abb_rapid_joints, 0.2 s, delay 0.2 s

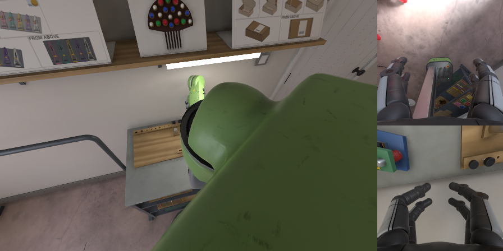R joints 59 25 22 59 144 113 49, 388 -694 979, 14 -20 -97, 81 58 0, 35, tips 18 -25 147, 18 26 147, -18 25 147, -18 -26 147. L joints 95 -28 89 55 66 -155 146, 47 570 1059, 0 0 -100, 100 -9 0, 126, tips 18 74 147, 18 -74 147, -18 -74 147, -18 74 147. Torso joints 826. Base. Head -60 52. Camera 69 -66 1666, 31 -54 -78, -87 -50 0
T_ROB_R: MoveAbsJ [58.6,25.4,21.9,59.1,143.7,113.1,48.6], vmax, fine, tool0;
T_ROB_R: g_MoveTo 34.8;
T_ROB_R: Set_thumb [18.3,-25.2,146.9];
T_ROB_R: Set_index [18.4,25.5,146.8];
T_ROB_R: Set_middle [-18.4,25.3,146.8];
T_ROB_R: Set_ring [-18.4,-25.5,146.9];
T_ROB_L: MoveAbsJ [95.0,-28.3,88.8,54.8,66.2,-155.4,146.1], vmax, fine, tool0;
T_ROB_L: g_MoveTo 126.1;
T_ROB_L: Set_thumb [18.4,74.0,146.6];
T_ROB_L: Set_index [18.4,-74.1,146.5];
T_ROB_L: Set_middle [-18.4,-74.1,146.5];
T_ROB_L: Set_ring [-18.4,74.1,146.5];
Set_torso [825.7];
Set_base [0.0,0.0,0.0];
Set_head [-60.1,51.6];

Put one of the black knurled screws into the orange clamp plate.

T_ROB_R: MoveAbsJ [50.5,22.3,20.9,63.9,137.8,111.1,74.3], vmax, fine, tool0;
T_ROB_R: g_MoveTo 35.0;
T_ROB_R: Set_thumb [18.3,-25.1,147.2];
T_ROB_R: Set_index [18.4,25.9,146.9];
T_ROB_R: Set_middle [-18.4,25.7,147.0];
T_ROB_R: Set_ring [-18.4,-25.8,147.0];
Set_base [0.0,-0.1,0.0];
Set_head [-60.2,51.6];
